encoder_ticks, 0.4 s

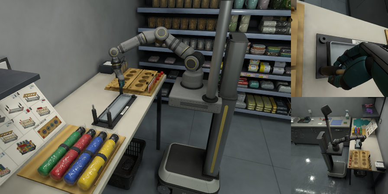R joints 16 54 49 73 -24 74 -107, 512 127 940, 25 -25 -94, -66 66 -35, 18, tips 12 24 104, 18 55 105, 3 54 104. Torso joints 580. Base. Camera -8 1180 1524, 27 -82 -51, -95 -30 -2
2233,2666,2604,2881,1779,2888,836,18,12,24,104,18,55,105,3,54,104,580,0,0,2048

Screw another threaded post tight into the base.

2223,2531,2475,3024,1903,2614,1446,3,14,40,99,17,43,101,3,49,103,580,0,0,2048
